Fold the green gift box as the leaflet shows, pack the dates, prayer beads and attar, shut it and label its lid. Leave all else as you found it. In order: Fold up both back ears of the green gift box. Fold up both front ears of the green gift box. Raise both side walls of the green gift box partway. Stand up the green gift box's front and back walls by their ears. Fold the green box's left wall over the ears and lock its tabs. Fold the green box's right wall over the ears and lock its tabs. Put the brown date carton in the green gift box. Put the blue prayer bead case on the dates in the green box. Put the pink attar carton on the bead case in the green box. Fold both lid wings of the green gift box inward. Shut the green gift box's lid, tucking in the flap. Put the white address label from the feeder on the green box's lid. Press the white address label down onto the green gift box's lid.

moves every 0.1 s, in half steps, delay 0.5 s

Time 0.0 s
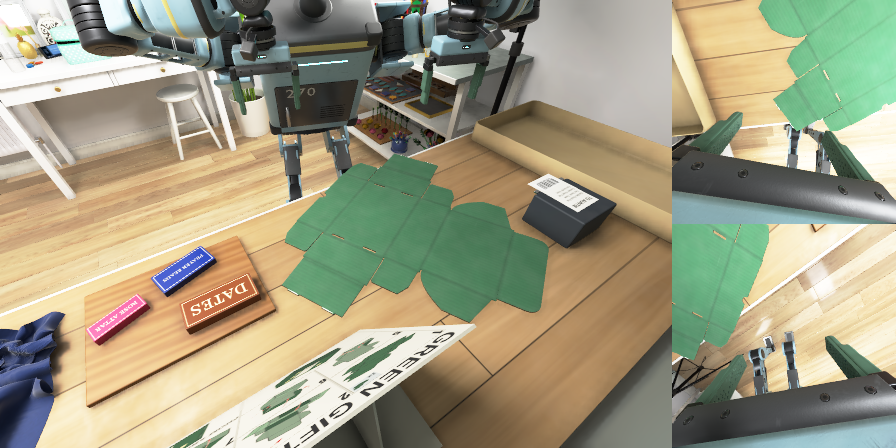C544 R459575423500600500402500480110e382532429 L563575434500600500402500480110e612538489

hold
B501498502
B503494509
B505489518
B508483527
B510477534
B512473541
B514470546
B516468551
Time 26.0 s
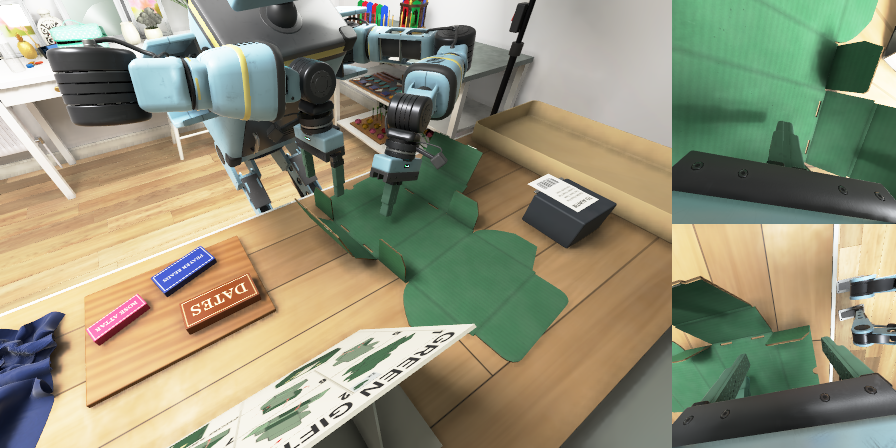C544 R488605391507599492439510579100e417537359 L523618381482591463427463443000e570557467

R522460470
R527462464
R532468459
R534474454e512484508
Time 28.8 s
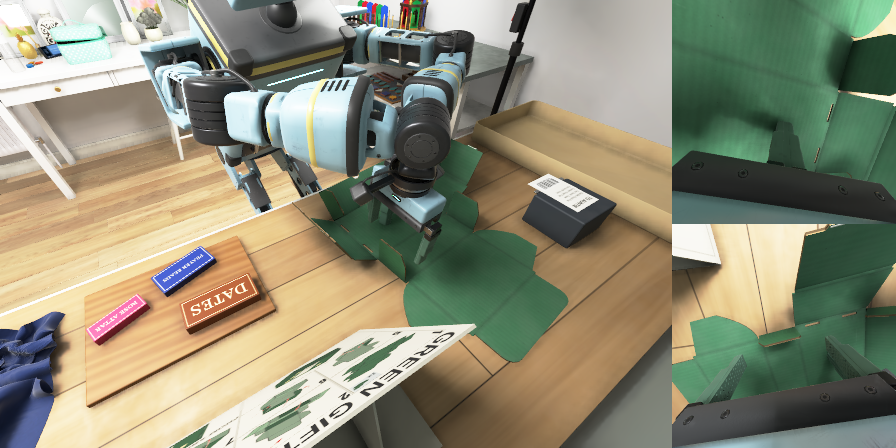C544 R522604348495600506438492578110e451550369 L523625381482591463427462443000e570560467

R488542512
R484502518e472482486
R485476520e474470490
R483464521500500500500e471472489
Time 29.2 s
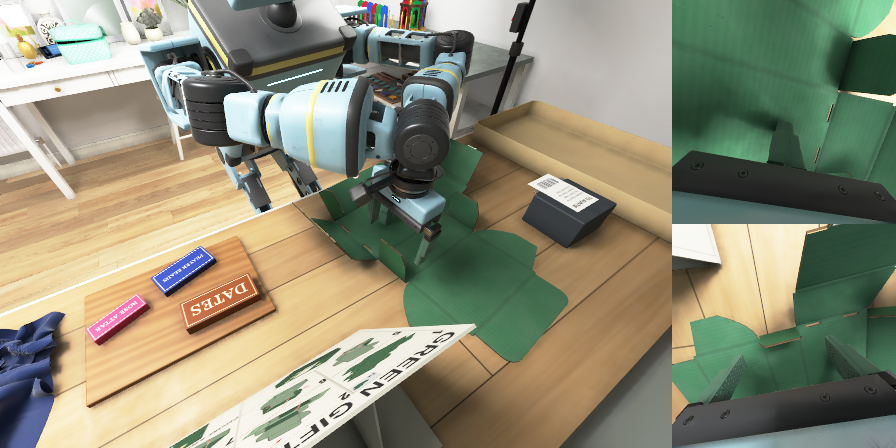C544 R522606348496600505438493579110e451551369 L523625381482591462427462443000e570560467

R480464524
R476466529
R474468534506500504500
R473472536510500508500
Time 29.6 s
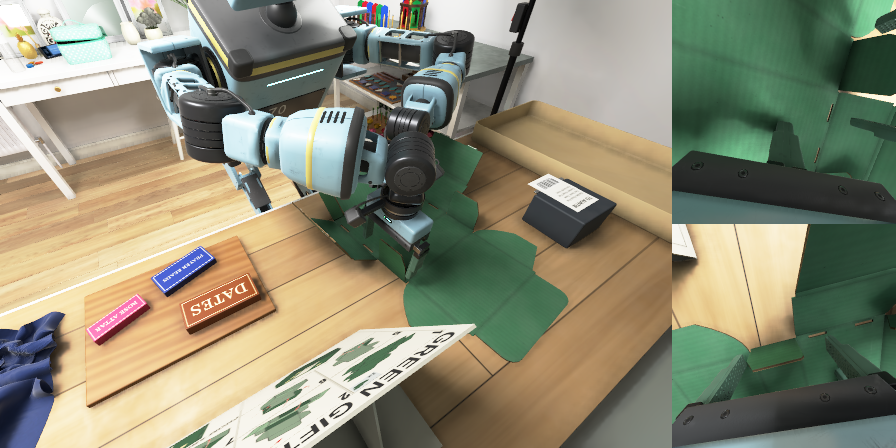C544 R519616350496600505438493578110e447554366 L523625381482591463427462443000e570560467

R471478537511500510500
R468486541511500510500
R468494541513500509500
R468500541513500509500
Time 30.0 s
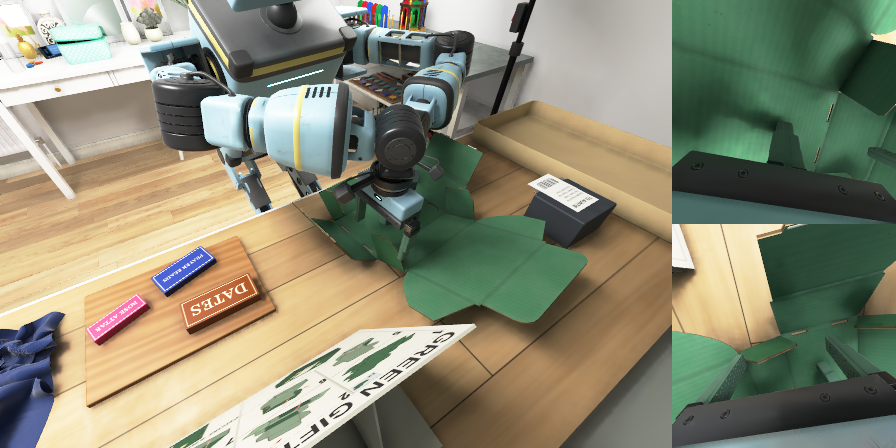C544 R515608356496600505438493578110e440547363 L523625381482591463427462443000e570561467

R469508538511498510500
R470514535514498511500
R473518532514500511494
R483524521503500503500
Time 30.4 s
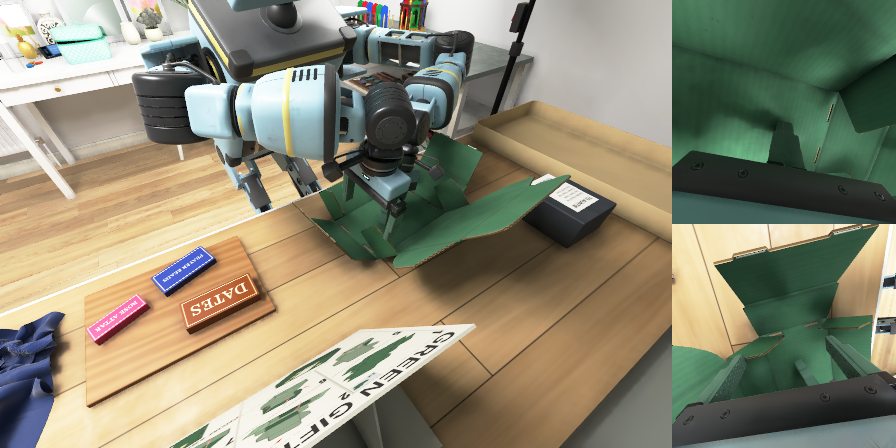C544 R509603363491599511439486578110e437546362 L523625381482591463427462443000e570561467

R493528508488500492495
R496526502487500491500e485494496
R498520501499500498487
R504516494
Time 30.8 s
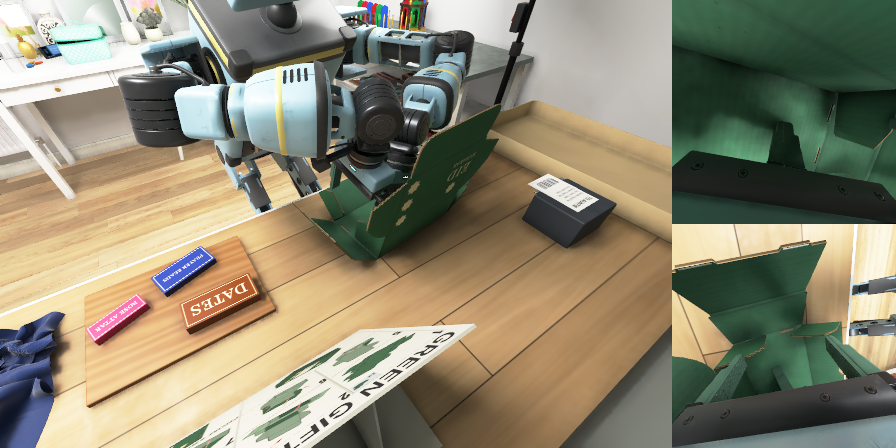C544 R502603372485597519440476576110e434546361 L523625381482591462427462443000e570561467

R512514483500500500490
R516514477494500496500
R516512477490500492483
R516516477489500490500
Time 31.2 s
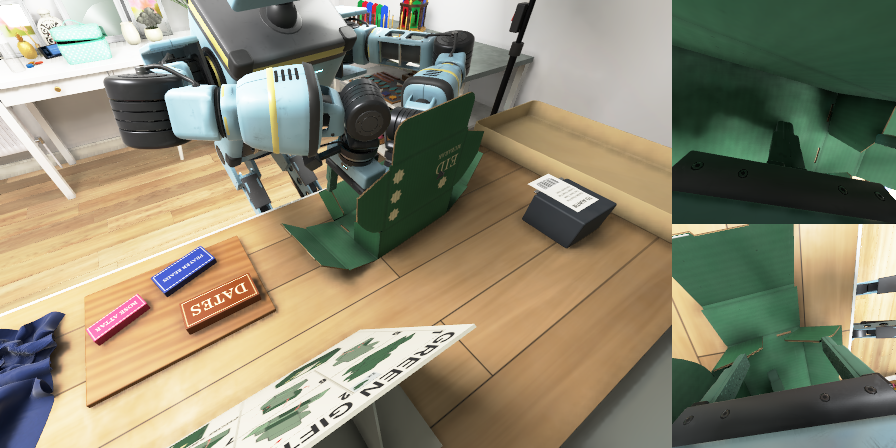C544 R501606374490599512439484578100e429545360 L523625381482591463427462443000e570561467

R512516483490500492478
R510520484490500493500
R508522490494500496476
R507524490496500495500
